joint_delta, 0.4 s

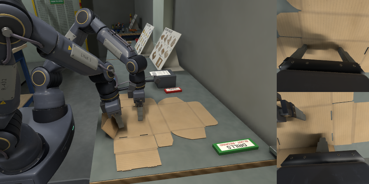R joints -13 27 17 117 -46 45 59, 406 -76 39, 22 1 -98, 5 -100 0, 0. L joints -14 44 12 89 -32 59 43, 489 49 15, 1 0 -100, 1 -100 0, 109. Torso joints 450. Base. Camera 432 -674 462, 7 90 -43, 99 -10 -3

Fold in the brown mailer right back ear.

R598582529308583629310500 L505514496508495485498501 B500500500
